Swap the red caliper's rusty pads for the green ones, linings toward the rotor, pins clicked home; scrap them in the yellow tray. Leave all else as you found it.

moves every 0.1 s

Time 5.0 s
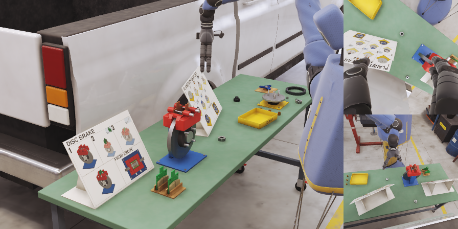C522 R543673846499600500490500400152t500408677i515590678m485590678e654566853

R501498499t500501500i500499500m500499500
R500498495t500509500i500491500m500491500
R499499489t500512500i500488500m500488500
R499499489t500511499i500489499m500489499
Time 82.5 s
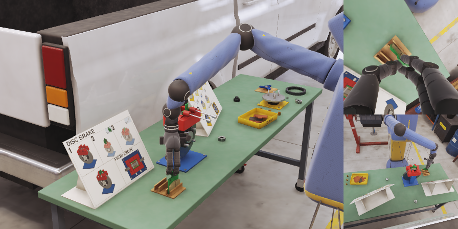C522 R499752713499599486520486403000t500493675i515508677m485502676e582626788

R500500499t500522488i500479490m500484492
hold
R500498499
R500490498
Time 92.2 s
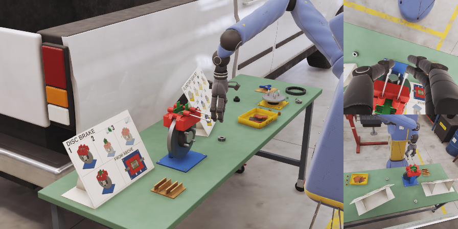C522 R553710760501600500464501407030t500473677i515526678m485525678e637590821

R485504508e495506502
R482497511e495503500
R481496512e495502499
R479497513e493503498
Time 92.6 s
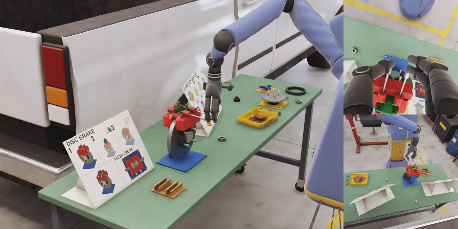C522 R546710765500600500465500407030t500473676i515526678m485525678e634591820

R478498513e492504497
R475498514500500501500e491504496
R470498517e491503496
R473499516501499501500t500497501
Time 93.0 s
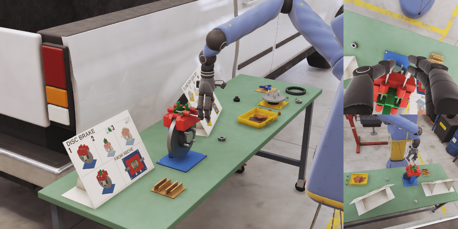C522 R539710770501600499465500406029t500475676i515526678m485527679e631592819

R476499514501498501500m500497499
R481499511501497501500t500496501
R485498508501497501500
R490498505m500497499
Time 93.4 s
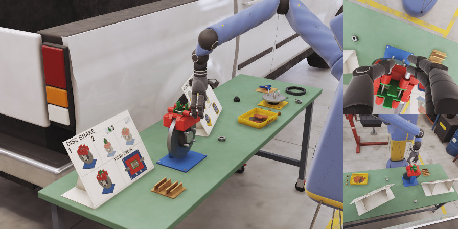C522 R532710774501600500468500405030t500474676i515526678m485527678e627593817

hold
R494499502500502502500t500496501
R494499502500505501500
R494499502501506501500
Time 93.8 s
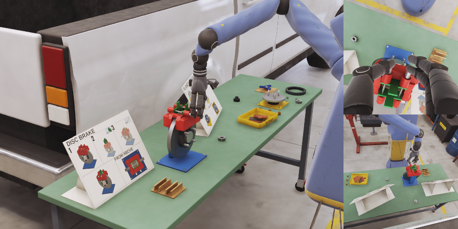C522 R532710774500600500466500406030t500474676i515526678m485526678e627593817

R494499501501506501500t500495501m500496499
hold
R494498502500503501500t500497501
hold
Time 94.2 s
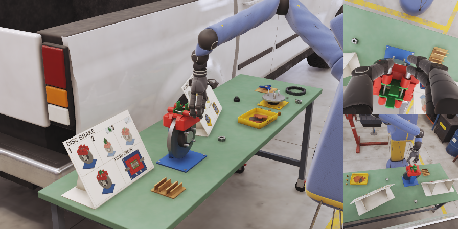C522 R532710774501600500462500408033t500471677i515526678m485527678e627594818

Rm500495499
R496498501t500494500i500505500m500501500
R504498496501500501500t500484500i500513500m500511500
R513494490500498501500t500482499i500514500m500515500e510494503
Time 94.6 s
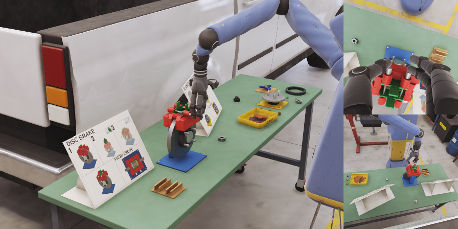C522 R532710774500600500463500407043t500464677i515531678m485528678e628594818

R521481485500498500500m500516500
R525466483t500499499m500507500
R524457482t500504500m500501500
R521457484500500500500t500505500e520479495
